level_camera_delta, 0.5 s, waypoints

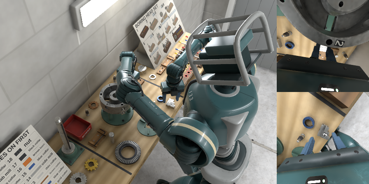R 163 1165 953, 0 100 -1, 98 1 18, 59. L -56 1130 1009, 0 100 0, -86 0 52, 20. Base. Camera 1219, 0 76 65, 100 0 0

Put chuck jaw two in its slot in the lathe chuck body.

L487499480500500500480 B500500500
